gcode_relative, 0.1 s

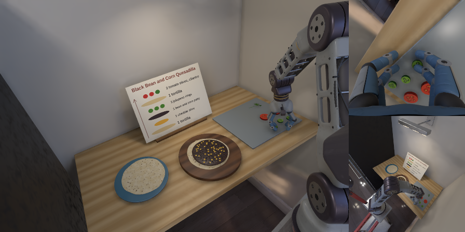R 634 -325 33, -14 -4 -99, 78 61 -13, 35, tips 18 -26 146, 18 26 146, -18 24 146, -18 -26 147. Camera 261 474 698, 71 -42 -57, -58 -80 -14

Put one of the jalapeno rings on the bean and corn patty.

G91 G1 X-1.3 Y13.4 Z0.3 A0.0 B0.0 C0.0 S35.3
